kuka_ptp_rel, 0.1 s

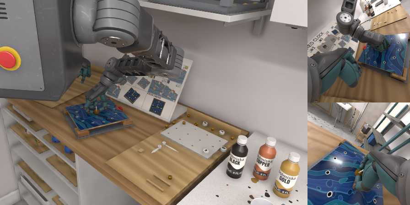R joints 55 30 -82 73 102 -69 -93, 466 -94 931, 0 0 -100, -56 83 0, 14, tips 17 27 106, 18 67 107, 7 43 75, -10 40 66. L joints 71 14 -90 52 114 -58 -71, 602 0 1024, 0 0 -100, 9 100 0, 0, tips 21 -44 80, 17 -48 124, 7 -44 74, -10 -40 66. Torso joints 623. Base. Camera -573 -341 1522, 89 -1 -45, 2 -100 6

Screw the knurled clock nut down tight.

R: GRIP(9.4)
R: SET_thumb({thumb_x 0.0, thumb_y 4.9, thumb_z 0.1})
R: SET_index({index_x 0.0, index_y -5.0, index_z 0.1})
